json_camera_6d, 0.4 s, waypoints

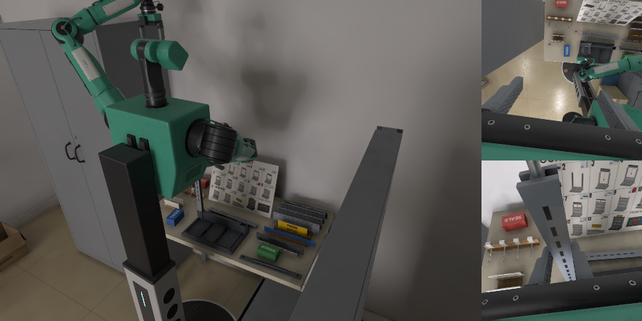R -239 74 1691, 45 23 86, 87 13 -48, 28. L -404 -546 1468, 4 88 47, 83 24 -51, 110. Base. Camera 1149, -4 -88 -48
{"right": {"position": [-0.239, 0.074, 1.691], "rotation": [0.219, -0.965, 0.141, 0.866, 0.126, -0.485], "gripper": 0.028}, "left": {"position": [-0.404, -0.546, 1.468], "rotation": [0.560, -0.411, 0.719, 0.828, 0.239, -0.508], "gripper": 0.110}, "base": [0.000, 0.000, 0.000]}

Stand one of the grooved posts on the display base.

{"right": {"position": [-0.236, 0.092, 1.669], "rotation": [0.233, -0.972, 0.018, 0.866, 0.199, -0.459], "gripper": 0.000}, "left": {"position": [-0.404, -0.546, 1.468], "rotation": [0.560, -0.412, 0.719, 0.828, 0.240, -0.508], "gripper": 0.110}, "base": [0.000, 0.000, 0.000]}
